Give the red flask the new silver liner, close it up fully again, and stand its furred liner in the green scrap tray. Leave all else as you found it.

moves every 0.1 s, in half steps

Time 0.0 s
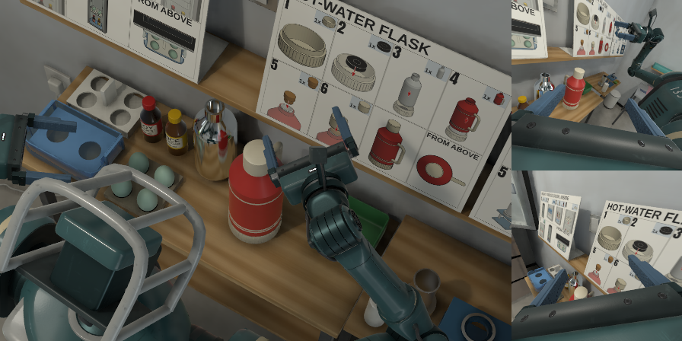C559 R522786441480519596590466525110e572836369 L426816445598520503505487401110e361878427

hold
R500496500 L500496500
R500484500e500486500 L500486500e500486500
R500470500e500470500 L500470500e502470499
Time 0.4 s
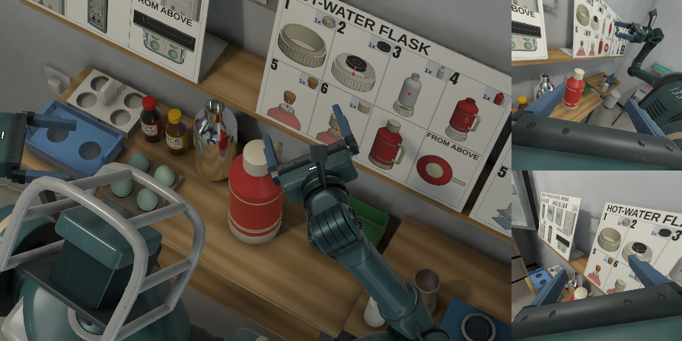C559 R522783441480519596590466525110e572835369 L426814445598520503505487401110e361877428

R500456500e500456500 L500456500e500456500
R500448500e499448503 L500446500e495448506
R500448500e499448503 L500446500e495448506
R500452500e501452502 L500452500e498452504
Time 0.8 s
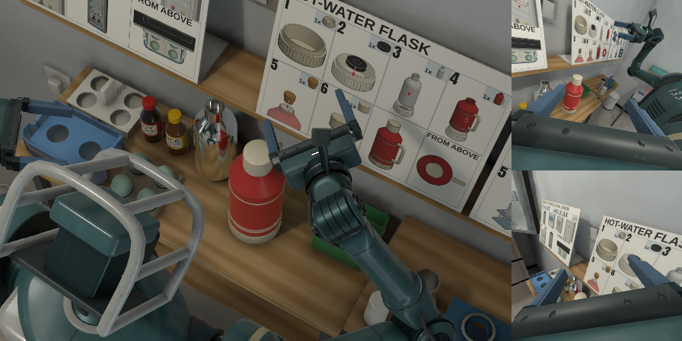C559 R522773441480519596590466525110e572825370 L426804445598520503505487401110e360866428

R500454500e500456500 L500456500e500456500
R500456500e500456500 L500456500e500456500
R500458500e500458500 L500456500e502458499
R500456500e500456500 L500456500e502458499
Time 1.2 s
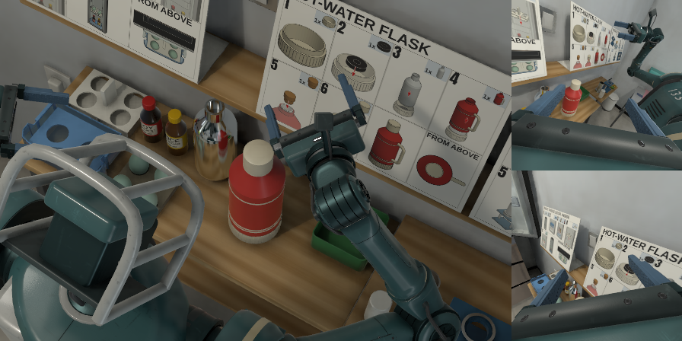C559 R522764441480519596590466525110e572816370 L426794445598520503505487401110e360857429

R500458500e500458500 L500458500e502458499
R500458500e500458500 L500458500e502458499
R500462500e501462497 L500462500e504462495
R500472500e500470493 L500474500e508472487
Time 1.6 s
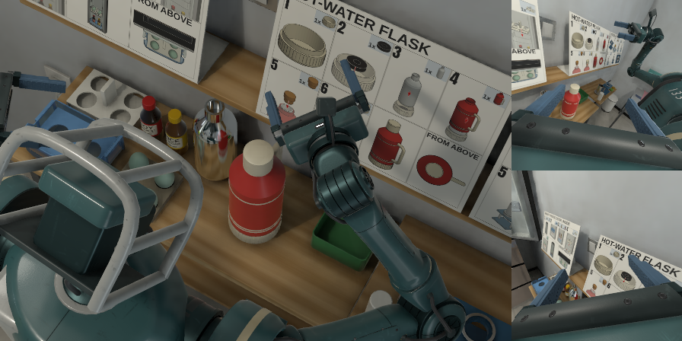C559 R522755441480519596590465525110e572807370 L426786445598520503505487401110e360848428

R500486500 L500486500
hold
hold
hold
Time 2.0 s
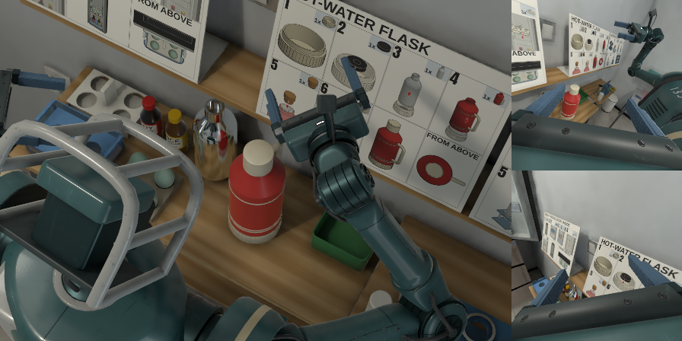C559 R522754441480519596590466525110e572805369 L426785445598520503505487401110e361847427

hold
hold
L500500500 B493505500
B481512500
B469520500
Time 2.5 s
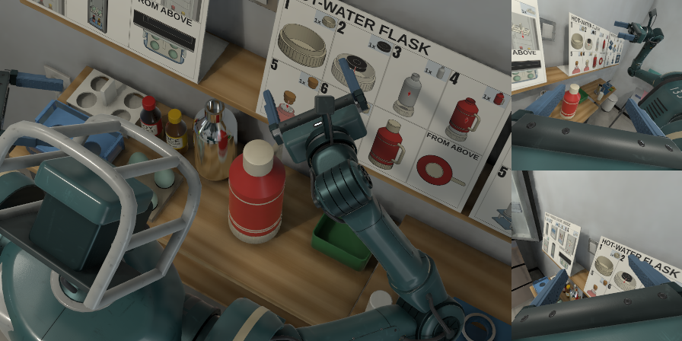C559 R520755440480519596591466525110e569805367 L424785444598520502505487401110e358847425

B465523500
B470520500
B482512500
hold
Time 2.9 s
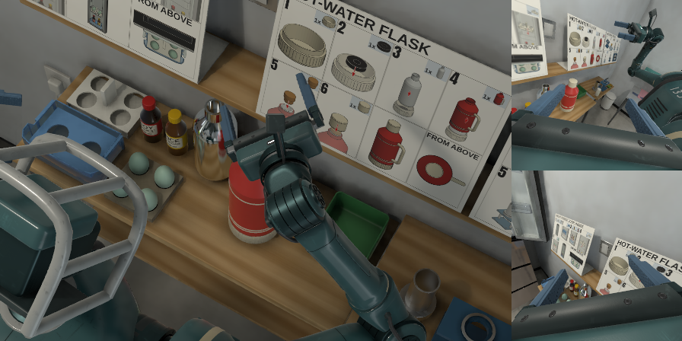C559 R505754432480519596590465525110e556805361 L409785437598520503505488401110e345847419

hold
hold
hold
hold
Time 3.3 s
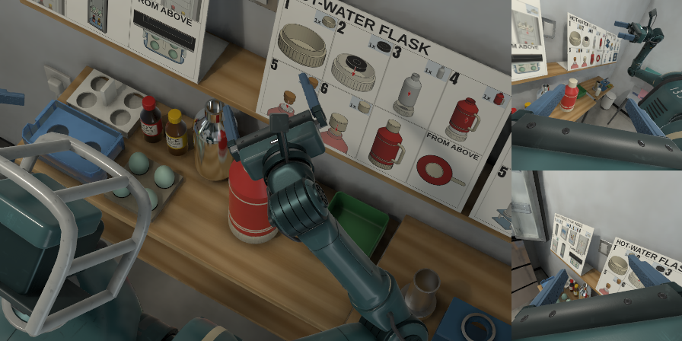C559 R506754433480519596590466525110e557805361 L411785437598520503505487401110e345847419

hold
hold
R500526500499500503500 L519506524492498498485
R499556498499500506500 L535514548482498498500
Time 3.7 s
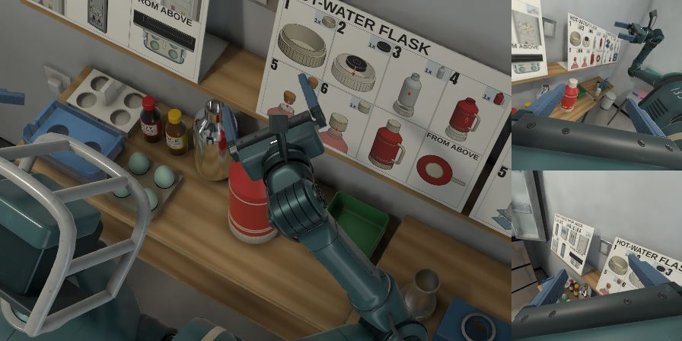C559 R506756433480519596591466525110e557807360 L412785439598520503505485401109e345847419

R500586500498500508500 L554522572473498499500
R500602500498500508500 L567526580470496499500
R500608500497500509500 L577534578471494503500
R501608497498498511500 L585538571473494506500
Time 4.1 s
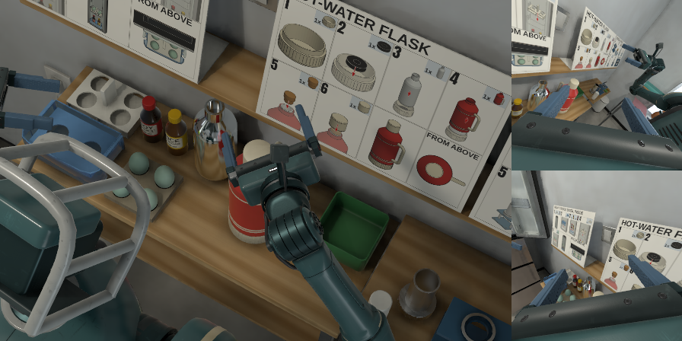C559 R506775433479519596593472525110e554823348 L425791454598520500507466406095e344844424

R501612497498498511500 L592544561476496511500
R501612497497500509500 L595546551480496514500e522472557
R499610498497500509500 L599550542484496516500
R499610498497500509500 L600552533486498519500
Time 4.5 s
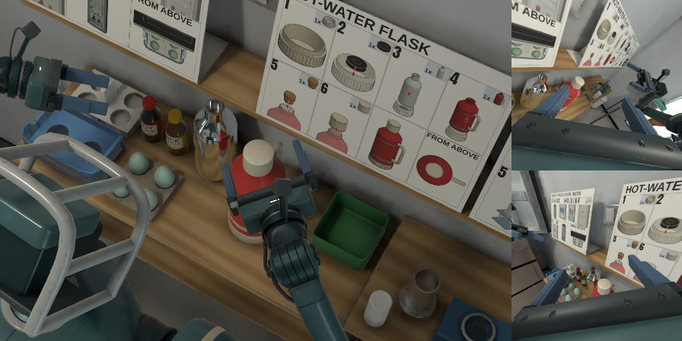C559 R506795432477518596594479526110e546837330 L442799464596527498511454412095e348838435

R499612498498500511500 L602556522490498521500
R501612497498500511500 L602558515494498523500
R501612497497500509500 L601560506498498526500
R499612498497500509500 L599562503502498528500e589498538
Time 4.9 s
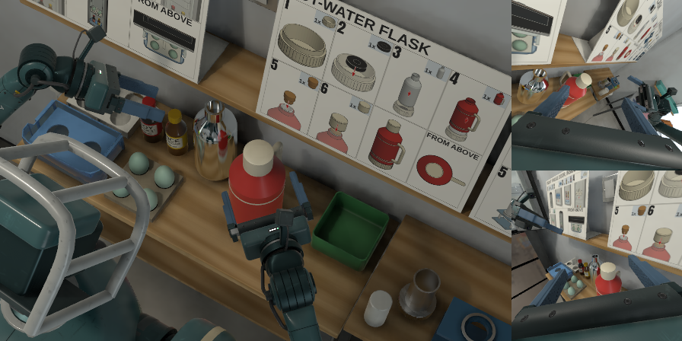C559 R506820432476518595596488527110e536845315 L465812468590544497521451415095e362835446

R499610498498500511500 L593562497508498529500
R499608496498500511500 L588562494510498529500
R499606496497498509500 L582562492515496529500
R499602496497498509500 L576562494519496528500
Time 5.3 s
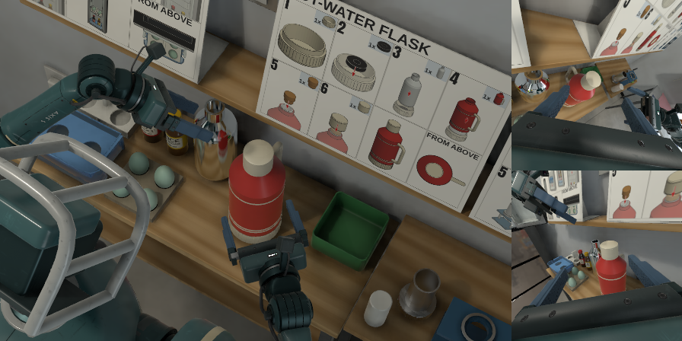C559 R506843432474517595596495527110e532845306 L483825468579561501531461413095e380834452

R501584497497500507500 L570562496525496529500
R502558499499500506500 L561558497526496528500
R500530500 L554554497528496527500
R500510500498500501500 L548548499527496525500
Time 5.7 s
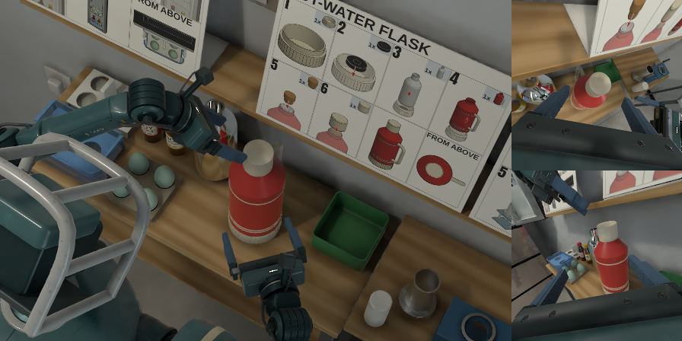C559 R506856432473517595596500528110e534843306 L497837467565574515539484409095e394832453

L538538498524496520500
L526526499516498513500
L510512500507498507500
L503504501
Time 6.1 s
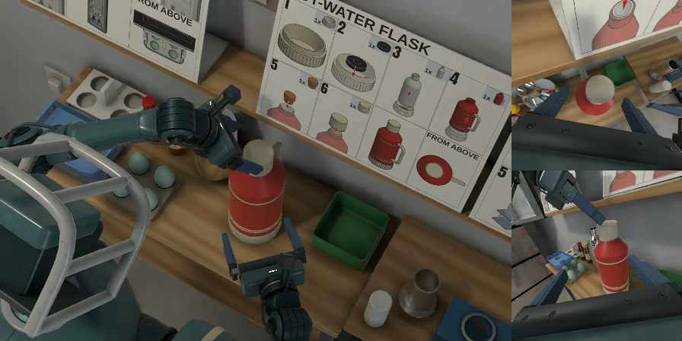C559 R506856432473518595596500527110e534843306 L502843467556579526542500409095e402830453

hold
hold
L510516500500500500482
L521532503
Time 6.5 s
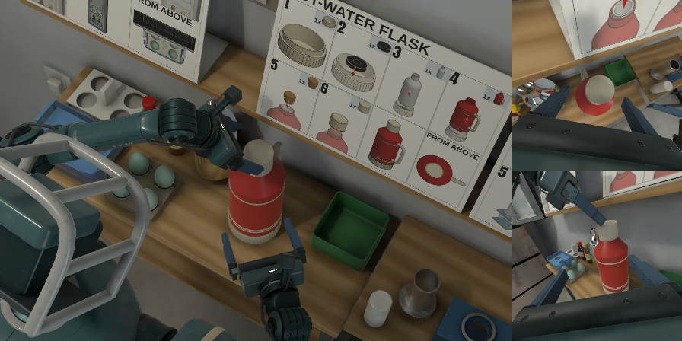C559 R506856432473518595596500527110e534843306 L503844467556579526542500409091e403830453

L528542505
L528540505502500499500
L525534505
L519526506
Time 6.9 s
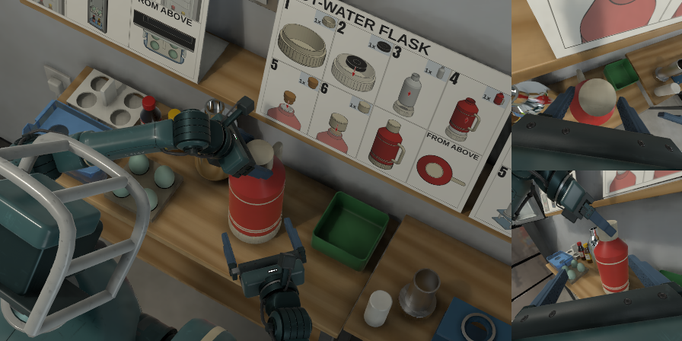C559 R506856432473518595596500527110e534843306 L509853468556578526542500409077e406832450

L511514505
hold
hold
L500500500500500500469
hold
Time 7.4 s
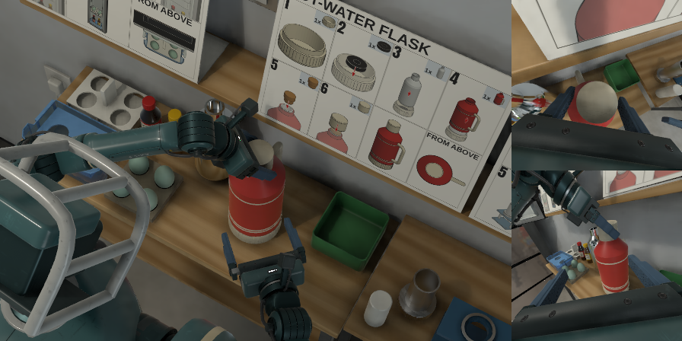C559 R506856432473518595596500527110e534843306 L510854469556578526542500409077e407832450

hold
hold
hold
hold
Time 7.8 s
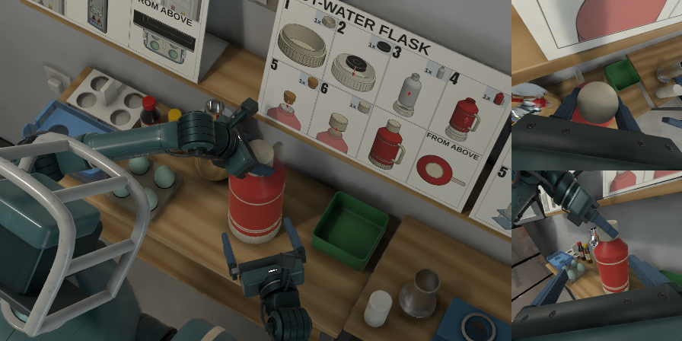C559 R506856432473518595596500528110e534843306 L510855469556578526542500409058e407832450

hold
L499496498
L499490498
L500486500
L500484500
L500492500
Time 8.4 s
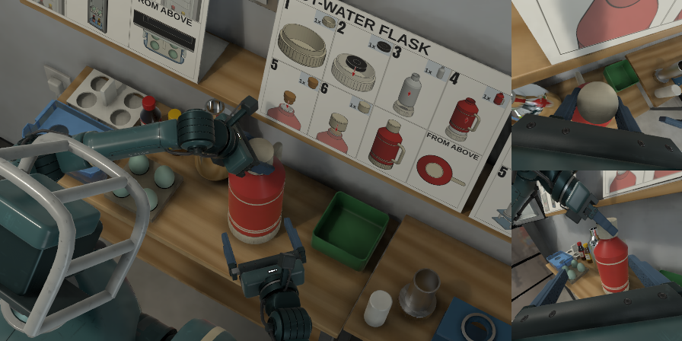C559 R506856432473518595596500528110e534843306 L510852469556578526542500409058e408832450

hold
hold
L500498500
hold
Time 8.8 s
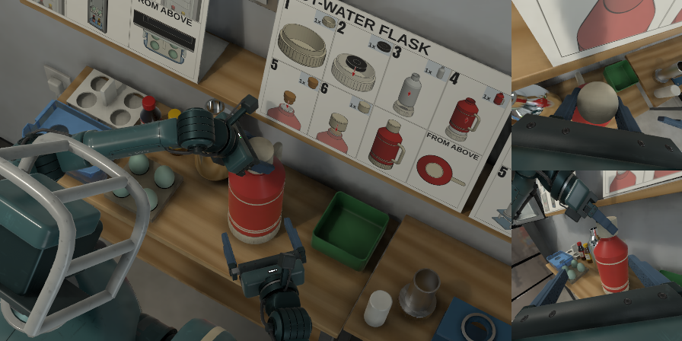C559 R506856432473518595596500527110e534843306 L510852469556578526542500409058e408831450

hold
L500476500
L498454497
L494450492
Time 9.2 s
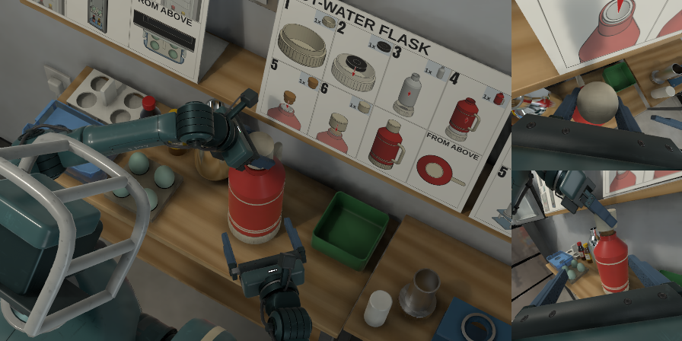C559 R506856432473518595596500528110e534843306 L510846468556578526542500409059e408830452

L488468482
L473484468
L458496456500502500500
L444512463e451528495
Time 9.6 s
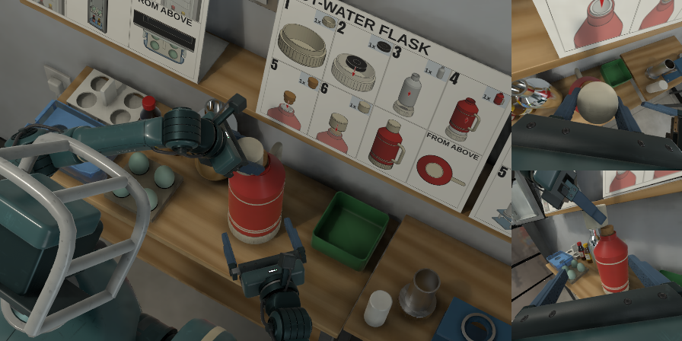C559 R506856432473518595596500528110e534843306 L505843463557578526542500409058e405830452

R499500503498500501465 L435526479500502500500
R497506521490498500500 L438554491498504501500
R495512542480498499500e488532550 L446578496498506501500
R493514561471498500500e484542579 L454598497
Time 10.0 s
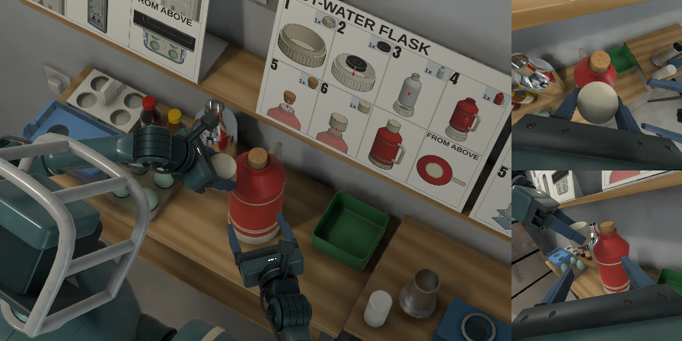C559 R505857437472526592596502529081e532847310 L491855459557578524539500408058e391837450

R492514571464498500500e484538601 L459604497500504500500
R495506571460502498500e487528613 L462606497500506500500
R499498566461506495500 L464608498
R502488559461510493500 L464610498500504500500
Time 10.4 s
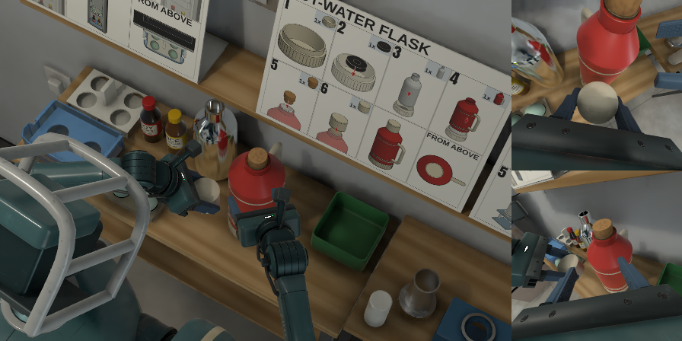C559 R504858452474551582596508525075e530853332 L484878459558579522536500407058e379843444

R503478551464512493500 L466606496500504500500
R506468544467516491500 L466604496500504500500
R509462538469518490500 L469598497500504500500
R510454532470520489500 L473580499500504500500
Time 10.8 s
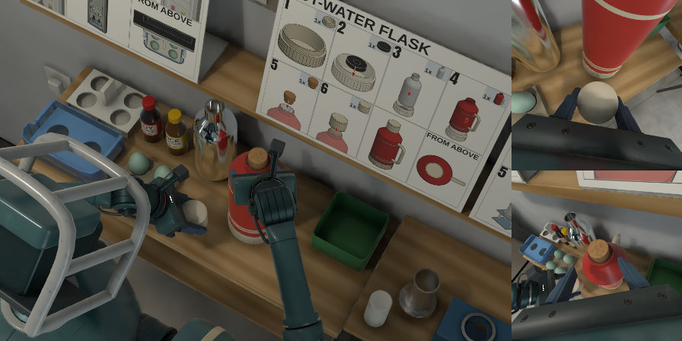C559 R506851461487570570599506512075e529849355 L477899458558579521533500406058e371847438

R509452523474522486500 L480556499
R508458516480518489500 L491530497500502500500
R507470510486514493500 L497512499
R503486505
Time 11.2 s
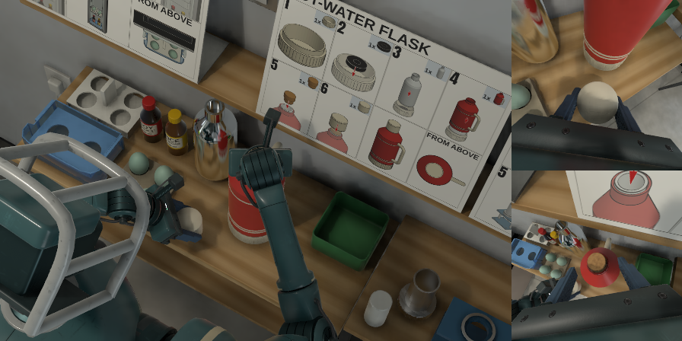C559 R507844464500579561600500500075e528842370 L475904458559579520532500405058e370848436

hold
hold
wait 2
L502498499
hold
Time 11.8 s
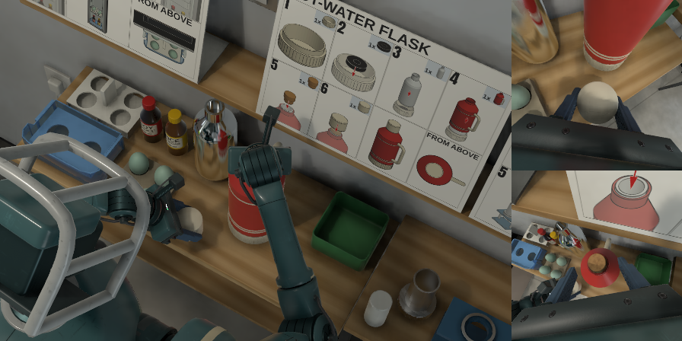C559 R507844464500579561600500500075e528841371 L475904458559578520532500405058e370848436

hold
hold
R501518504499500498494 L501522504
R501536512499500498491 L501544509
R501546516 L502552506
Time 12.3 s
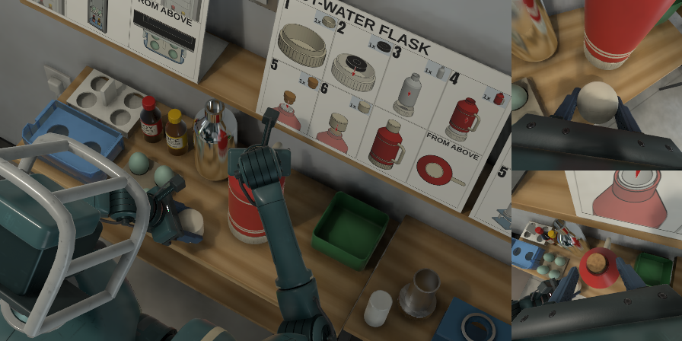C559 R507847465500579561600500500066e528842370 L476908459559579520532500405058e371849435

R500542517 L499542503500498500523
R499538516 L499524498
R499530513
R500514507
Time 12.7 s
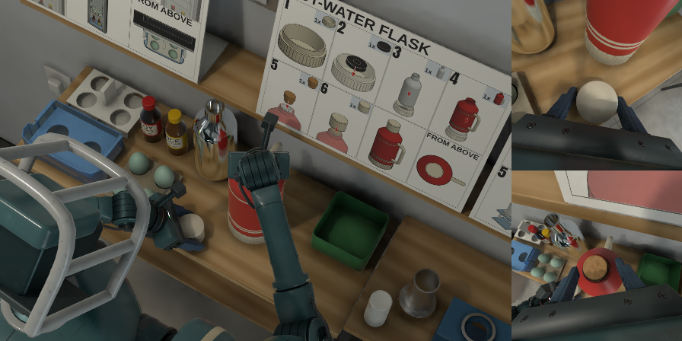C559 R507855468500579561600500500066e526843370 L476914459559578520533500406076e373851434

R499504503
hold
R500500500500500500472
hold
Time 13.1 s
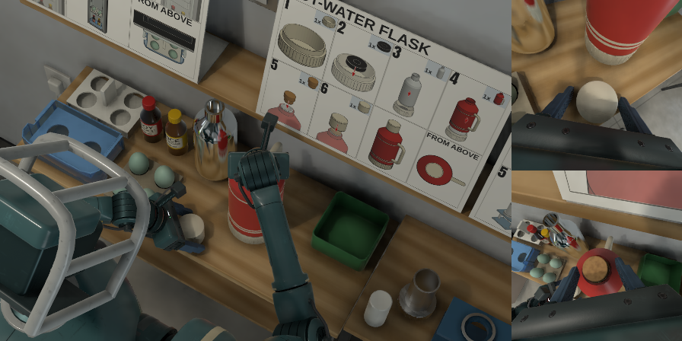C559 R507856469500579561600500500061e526844370 L476914459558578520533500406081e373851434

hold
hold
hold
hold
L498498501
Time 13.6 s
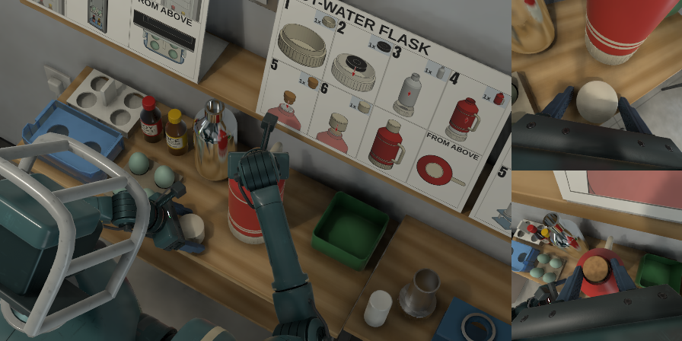C559 R507856469500579561600500500050e526844370 L476914460558579520533500406081e373851434

L491480497
L481458494
L472438490
R501498502 L469430490e455472516
